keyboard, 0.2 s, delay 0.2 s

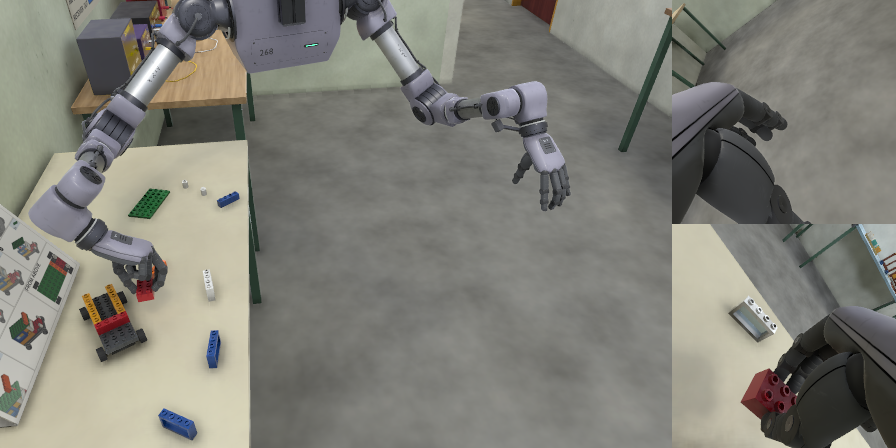R -398 753 743, 10 97 -24, 96 -2 29, 26, tips 15 27 124, 22 68 125, 5 68 125, -12 41 57, -27 39 52. L 473 712 1016, 0 100 0, -40 0 92, 96, tips 15 12 123, 26 -105 124, 5 -106 125, -16 -106 122, -40 -102 103. Base. Camera 846, 0 62 78, 100 0 0

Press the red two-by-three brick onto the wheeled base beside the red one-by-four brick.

R> a2 s5 e8 x15
